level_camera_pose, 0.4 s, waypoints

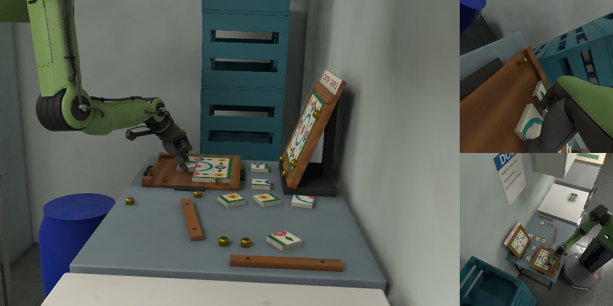R -117 415 1320, 50 87 -3, 4 1 100, 31, tips 14 15 124, 14 76 125, 6 45 62, -11 43 55. Base. Camera 1283, 1 27 96, 100 -3 0
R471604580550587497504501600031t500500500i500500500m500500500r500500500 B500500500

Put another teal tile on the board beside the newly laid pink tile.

R472604580551586497504501600016t500506499i501494499
